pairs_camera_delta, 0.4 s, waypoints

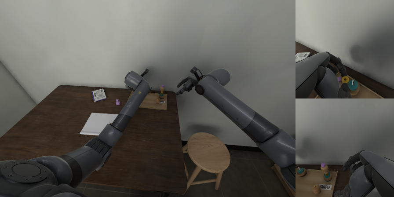R 180 -50 677, -61 50 62, 32 -56 76, 31, tips 17 13 124, 26 79 125, 6 44 75, -13 40 67. L -62 -62 807, 38 44 81, 72 41 -56, 5, tips 17 -30 107, 25 -58 109, 6 -44 68, -13 -42 61. Base. Head 21 41. Camera 552, 0 -75 -66

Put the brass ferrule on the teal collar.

R: position x=+0 y=+0 z=+0 grip=+1 thumb thumb_x=+0 thumb_y=+0 thumb_z=+0 index index_x=+0 index_y=+0 index_z=+0 middle middle_x=+0 middle_y=+0 middle_z=+0 ring ring_x=+0 ring_y=+0 ring_z=-1 | L: position x=+1 y=-2 z=+2 rotation rx=+0.1 ry=+0.0 rz=+0.0 grip=-3 thumb thumb_x=+1 thumb_y=-2 thumb_z=-1 index index_x=+0 index_y=+2 index_z=-1 middle middle_x=+0 middle_y=+0 middle_z=-1 ring ring_x=+0 ring_y=+0 ring_z=+0 | base forward=+0 left=+0 turn_left=+0.0 | head pan=+0.1 tilt=-0.1
